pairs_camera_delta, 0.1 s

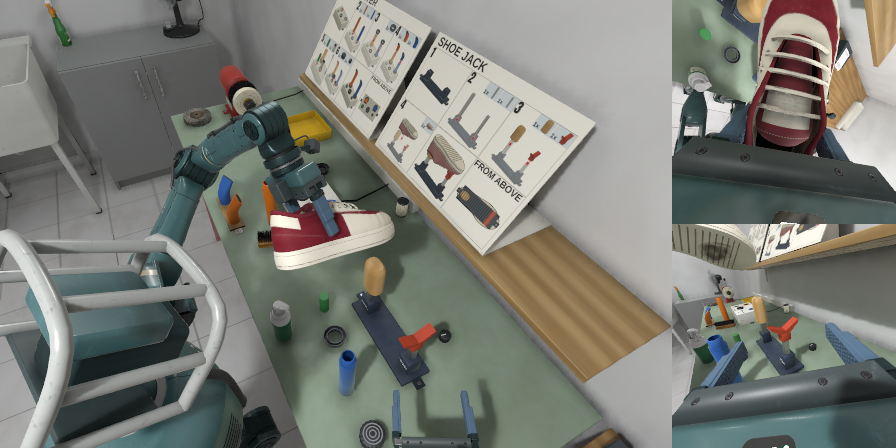R 171 318 734, 6 -68 73, 99 -4 -12, 110. L -34 8 749, 41 86 31, 62 -1 -79, 74. Base. Camera 1749, 0 -69 -72

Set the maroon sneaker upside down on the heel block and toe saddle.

R: position x=-21 y=-42 z=-33 rotation rx=+4.3 ry=+2.5 rz=-12.9 | L: position x=+31 y=+5 z=-49 rotation rx=-13.7 ry=+1.9 rz=-2.4 grip=-10 | base forward=+0 left=+0 turn_left=+0.0
